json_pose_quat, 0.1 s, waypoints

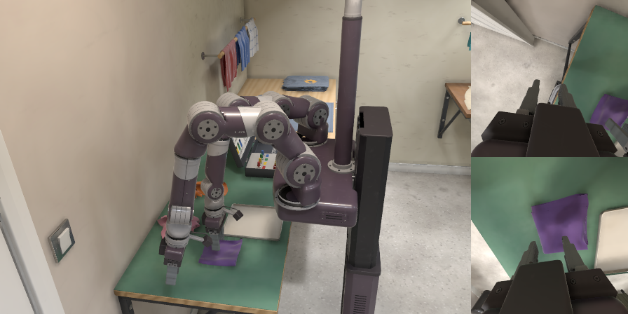R 350 97 83, -1 2 -100, 2 -100 -2, 50. L 411 355 158, 20 10 -98, 19 -98 -6, 40. Base. Camera -45 1204 1040, 24 -85 -47, -97 -24 -6
{"right": {"position": [0.350, 0.097, 0.083], "rotation": [0.008, -1.000, -0.012, 0.006], "gripper": 0.050}, "left": {"position": [0.411, 0.355, 0.158], "rotation": [0.042, -0.990, -0.091, -0.104], "gripper": 0.040}, "base": [0.000, 0.000, 0.000]}

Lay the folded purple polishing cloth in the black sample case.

{"right": {"position": [0.352, 0.105, 0.084], "rotation": [-0.001, -1.000, -0.012, 0.002]}, "left": {"position": [0.411, 0.355, 0.157], "rotation": [0.042, -0.990, -0.086, -0.104]}, "base": [0.000, 0.001, 0.000]}
